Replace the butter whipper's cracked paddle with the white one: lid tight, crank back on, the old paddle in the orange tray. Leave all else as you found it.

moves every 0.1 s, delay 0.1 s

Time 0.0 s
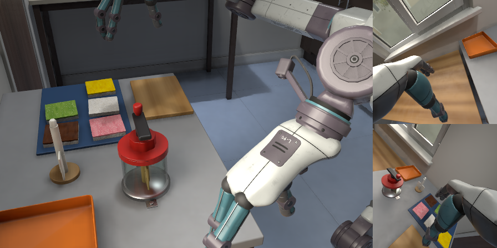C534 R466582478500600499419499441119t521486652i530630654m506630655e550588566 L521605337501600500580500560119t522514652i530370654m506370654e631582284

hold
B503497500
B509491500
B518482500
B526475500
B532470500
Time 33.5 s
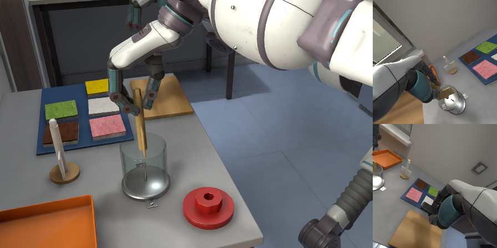C534 R475594495500600500403500475022t522536653i530578654m506578654e534621573 L475594409500600500596500527008t522458653i530427654m506433654e574543326

L472489475500496500500
L464496467500495500500e494507503
L460500463500495500500e493508504
L459500462500495500500t501491497i500507498m500503499e492508506
L459500462500495501500t501489497i500508498e490509508
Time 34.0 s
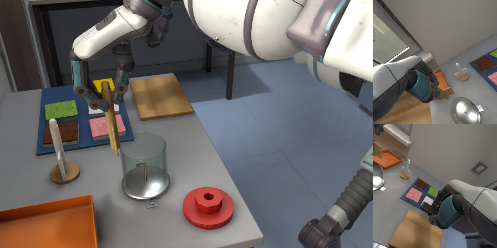C534 R475594495500600500403500475022t522536653i530578654m506578654e534621573 L461587396501600500594499533008t522458653i530427654m506433654e572544328

L459501462500495501500t501488497m501504499e489509510
L460506463500495501500i499509497e488511511
Rt499511497m500496498 L462512465499495501500e487514512
L468525470499496501500e487520508
L475537478499497501500e490521504
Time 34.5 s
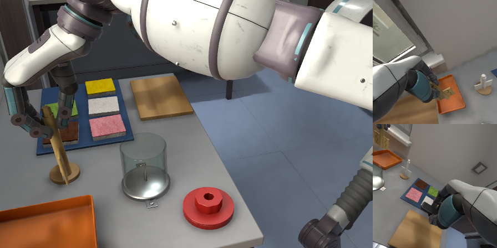C534 R475594495500600500403500475022t522536653i530578654m506578654e534621574 L440589377501600501591498541007t522458653i530428655m506433655e566549334

L485544487499498502500
L493543494
L498534499
L500522500t501492498i500506498m500502499
L500510501
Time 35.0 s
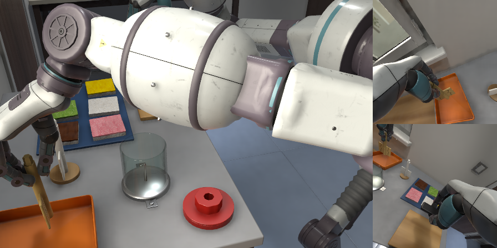C534 R475594495500600500403500475022t521536653i530578654m506578654e534621573 L433609371500600500590500544007t522458653i530428655m506433655e562560333

hold
hold
hold
L501506500
L501513500500499501500
L500523500500500502500e503508493
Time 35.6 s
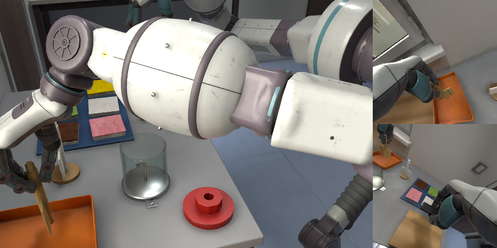C534 R475594495500600500403500475022t521536653i530578654m506578654e534621573 L433612371500600500590500543007t522458653i530428655m506433655e562562333

L500526500500500503500e503509492
L500523500
L500515500
L500505500
Rt501510498
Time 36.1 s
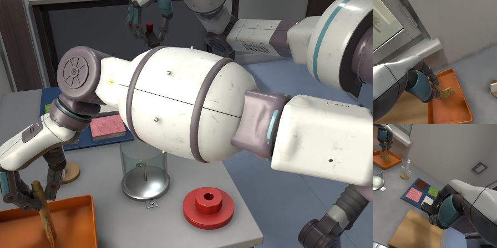C534 R475594495500600500403500475022t521536653i530578654m506578654e534621573 L433622371497600500590503544007t522458653i530428655m506433655e563566330

Lt501490497i499508497
Lt501489496m500503498
L500502500t501491498i500506498m500502499
Lt500497500i500502500m500501500
Lt500501500i500499500m500499500
Lt500501500m500499500
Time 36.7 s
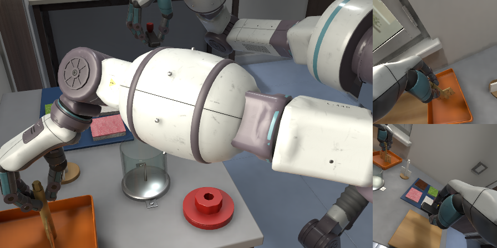C534 R475594495500600500403500475022t521536653i530578654m506578654e534621573 L433622371497600500590503544008t522458653i530427655m506433654e563566330

Lt500501500i500499500m500499500
Lt500501500i500499500m500498500
Lt500503500i500497500m500496500
Lt500507500i500493500m500490500
Lt500508500i500490500m500486500
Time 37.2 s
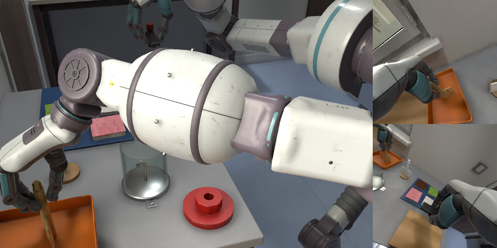C534 R475594495500600500403500475022t521536653i530578654m506578654e534621573 L433623371497600500590503544013t521461654i530425655m506431654e563567330

Lt500509500i500489500m500486500
Lt500505500i500494500
Lt500502500i500498500
hold
hold
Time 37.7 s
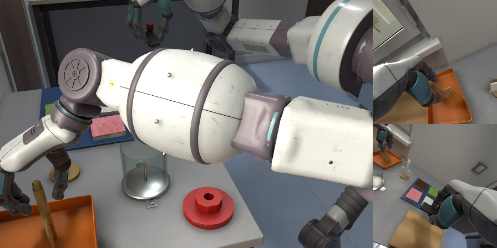C534 R475594495500600500403500475022t521536653i530578654m506578654e534621573 L433623371497600500590503544037t521471654i530414655m506414654e563567330

L500499500
L500494500
L500486500
Rt501511497i500494499 L500471500
L500460501e502480506
L499458505e501477510
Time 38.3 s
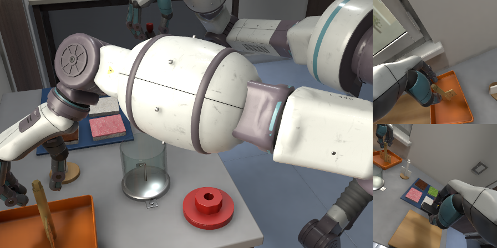C534 R475594495500600500403500475022t522536653i530578654m506578654e534621573 L433615371497600500590503544037t521471654i530414655m506414654e563564330

L498464513500502500500
L496479525500503499500
L494491537500504499500
L492500549500505499500e485499529
L491503554500506499500e484499533
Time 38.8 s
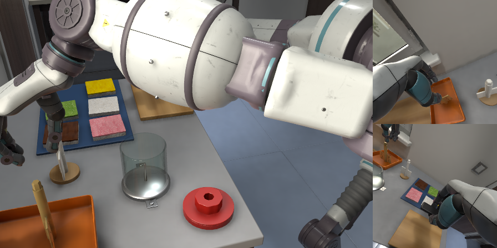C534 R475594495500600500403500475022t522536653i530578655m506578654e534621574 L431602382498600500592502540037t521471654i530414655m506414654e561557338

L491504556500507499500e484501535
L492504556500507499500e483503537
L492505552500506499500e485505536
L492504547500505500500e488504533
L494503534500504500500
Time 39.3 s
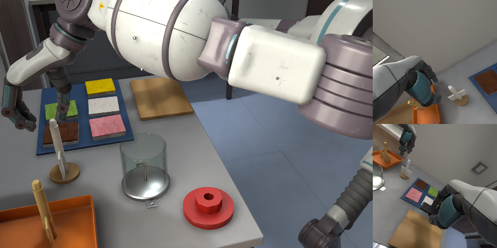C534 R475594495500600500403500475022t522536653i530578655m506578654e534621574 L427604410500600500596500529037t521471654i530414655m506414654e553558356

L497501522
L499500509500501500500
hold
hold
hold
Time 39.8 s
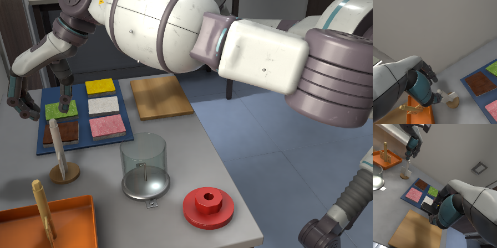C534 R475594495500600500403500475022t522536653i530578655m506578654e534621573 L426605418500600500596500526037t521471654i530414655m506414654e550559364

hold
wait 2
L500505500
Rt501511497i500493498m500497499 L500511500
L500519500
L500524500
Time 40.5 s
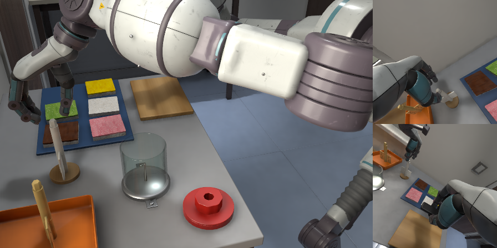C534 R475594495500600500403500475022t522536653i530578655m506578654e534621573 L426608418500600500596500526037t521471654i530414655m506414654e550560363

L500527500
L500526500e500510495
Re500500500 L500520500e499509497
L501515500e498510497
L500508500e499508498
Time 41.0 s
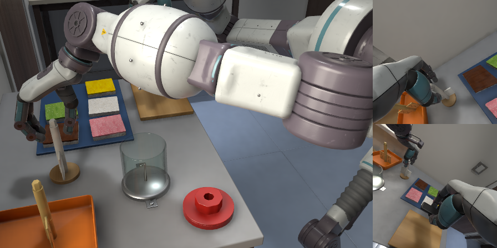C534 R475594495500600500403500475022t522536653i530578655m506579654e534621573 L426620418500600500596500526037t521471654i530414655m506414654e549567361

Le499504499
hold
hold
hold
Lt500494500i500504500m500503500
Lt500493500i500505500m500505500
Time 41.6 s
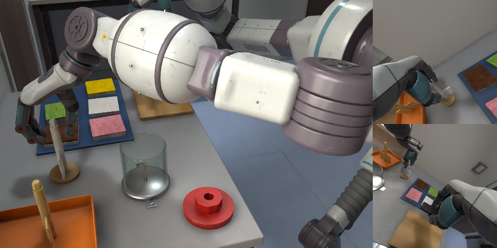C534 R475594495500600500403500475022t522536653i530578655m506579654e534621573 L426621418500600500596500526036t521471654i530414655m506414654e549568361

Lt500493500i500505500
Lt500494500i500505500m500505500
Lt500495500i500505500m500505500
Lt500495500i500505500m500505500
Lt500494500i500506500m500505500
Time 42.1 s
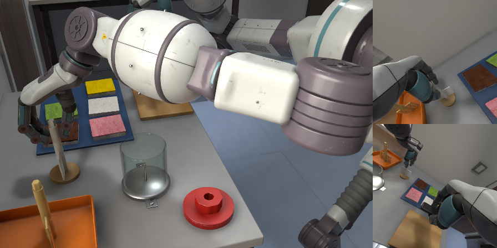C534 R475594495500600500403500475022t522536653i530578655m506579654e534621573 L426621418500600500596500526018t521461654i530422655m506422654e549568361

Lt500494500i500505500m500505500
Lt500499500i500506500m500505500
Lt500500499i500500499m500505500
Li500500499m500505500
Lm500502500
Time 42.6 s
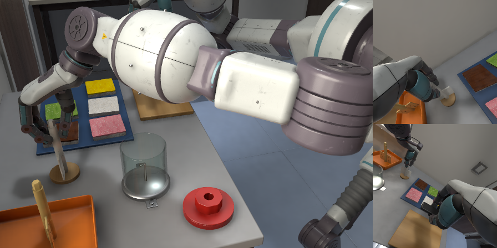C534 R475594495500600500403500475022t522536653i530578655m506579654e534621573 L426621418500600500596500526011t521459654i530426655m506429655e549568361

Lt500493498i500506499m500500499
Lt500490498i500507499m500501499
L500497500t500491498
L500490500t501491498m500503499
L501482500t501490497i499506498
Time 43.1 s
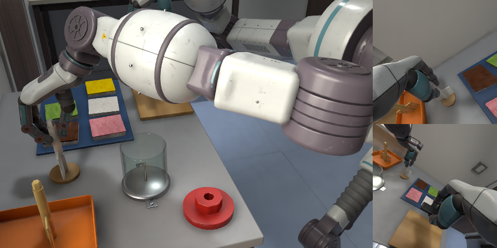C534 R475594495500600500403500475022t522536653i530578655m506579654e534621573 L426620418500600500597500526008t521457653i530428655m505429655e549568361

L501474500
L500466500
L500457501t501491498m501503498e504477509
L504454500
L509454498
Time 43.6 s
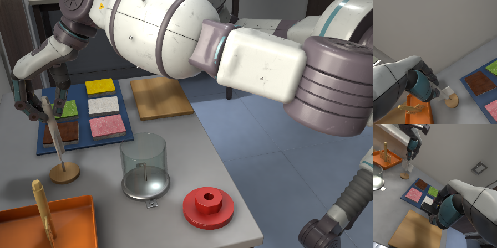C534 R475594495500600500403500475022t522536653i530578655m506579654e534621573 L426604418500600500596500526008t521457653i530428655m506429654e550562363

L521463496
L534475493
L547487490t502490497i500508498e522482455
L553496489t502489496i500508497m500504498e525486451
L556501489t502487496i499509497e526488453
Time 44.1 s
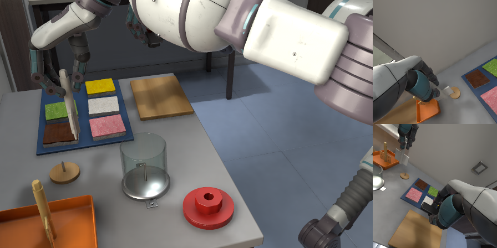C534 R475595495500600500403500475022t522536653i530578655m506579654e534621573 L442590415499600500596501526008t521457653i530428655m506429654e556551352

L557503490500500499500
L555504489
L551503490
L541503492e520495474
R500500500 L529502495
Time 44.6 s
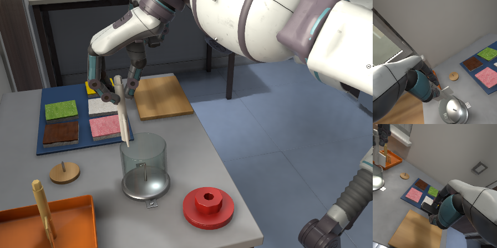C534 R475594495500600500403500475022t522536653i530578655m506579654e534621573 L469591410498600500596502526007t521456653i530428655m506429654e569547330

L516502498
L506502500
hold
L500500500
hold
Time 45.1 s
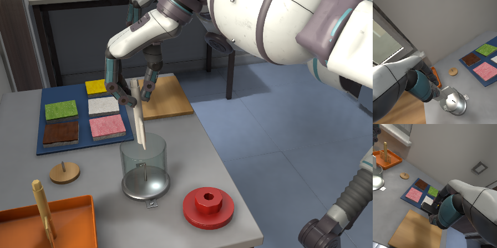C534 R475595495500600500403500475022t522536653i530578655m506579654e534621573 L474592409500600500596500526007t521456653i530428655m506429654e573546325

hold
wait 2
L501506501501500501500
L503514501502500503500
L504525501502500503500
L503532501e499514493
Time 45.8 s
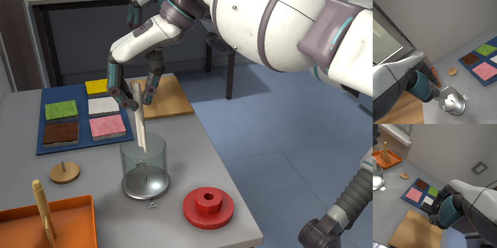C534 R475594495500600500403500475022t522536653i530578655m506579654e534621573 L475595410497600502596502526007t521456653i530428655m506429654e574548324

L501532501
L500524501500500501500
L500517500t501488497i500510497
L500511499
hold
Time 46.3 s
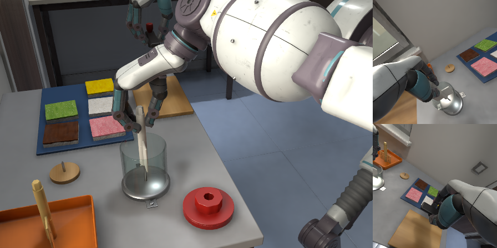C534 R475594495500600500403500475022t522536653i530578655m506579654e534621573 L476608410496600502596503526007t521457653i530428655m506429654e573555321

L500501500
hold
hold
L500507500
L500514500
L500522500e497508500
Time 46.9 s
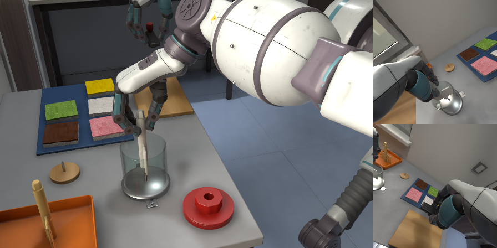C534 R476594495500600500403500475022t522536653i530578655m506579654e534621573 L476610410496600502596503527007t521457654i530429655m506429654e572555321

L500525500e498510498
L500522500e498508499
L500515500
L500506500
hold
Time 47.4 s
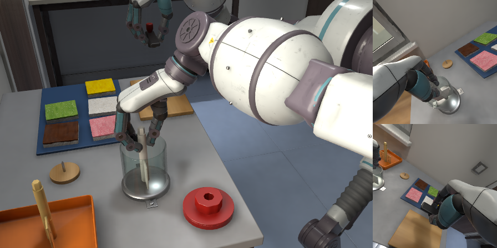C534 R475594495500600500403500475022t522536653i530578655m506579654e534621573 L476620410496600502596503527007t521457654i530429655m506429654e571560321

hold
Rt502510497i500492497 Lt502491497i499507497m500502499
L500499500t501497499i500502499m500501500
Lt500501500i500499500m500499500
L500498500
Lt500501500i500499500m500499500
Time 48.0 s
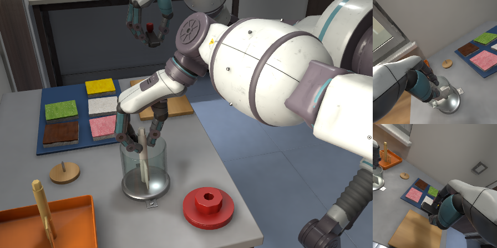C534 R475594495500600500403500475022t522536653i530577654m506578654e534621573 L476620410496600502596503526009t521458654i530427655m505429654e571560321

L500497500i500499500m500499500
L500492500500500499500t500503500i500497500m500497500
L500485500t500506500i500493500m500492500
L500474500499500498500t501508500i500491500m500490500
L500466500498500498500e501481508
